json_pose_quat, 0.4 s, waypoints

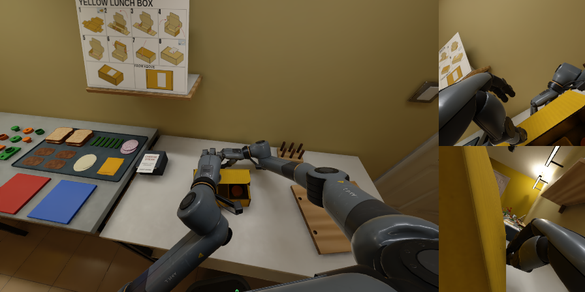R 593 -83 869, -7 59 -80, 23 79 57, 0, tips 17 43 124, 24 55 125, 6 52 124, -13 52 121. L 454 -50 1052, 50 -15 -85, -83 17 -52, 64, tips 17 -7 123, 27 -87 125, 6 -87 124, -16 -87 121. Base. Camera 130 -12 1508, 68 -10 -72, -15 -99 0
{"right": {"position": [0.593, -0.083, 0.869], "rotation": [0.067, -0.098, -0.944, -0.307], "gripper": 0.000, "thumb": [0.017, 0.043, 0.124], "index": [0.024, 0.055, 0.125], "middle": [0.006, 0.052, 0.124], "ring": [-0.013, 0.052, 0.121]}, "left": {"position": [0.454, -0.050, 1.052], "rotation": [0.155, -0.605, 0.748, -0.225], "gripper": 0.064, "thumb": [0.017, -0.007, 0.123], "index": [0.027, -0.087, 0.125], "middle": [0.006, -0.087, 0.124], "ring": [-0.016, -0.087, 0.121]}, "base": [0.000, 0.000, 0.000]}

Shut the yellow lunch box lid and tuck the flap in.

{"right": {"position": [0.592, -0.084, 0.869], "gripper": 0.001, "thumb": [0.017, 0.047, 0.123], "index": [0.024, 0.052, 0.124], "middle": [0.006, 0.050, 0.124]}, "left": {"position": [0.491, -0.058, 1.054], "rotation": [0.131, -0.611, 0.755, -0.198], "gripper": 0.065, "thumb": [0.017, -0.006, 0.124], "index": [0.027, -0.088, 0.125], "middle": [0.006, -0.088, 0.124], "ring": [-0.016, -0.088, 0.121]}}
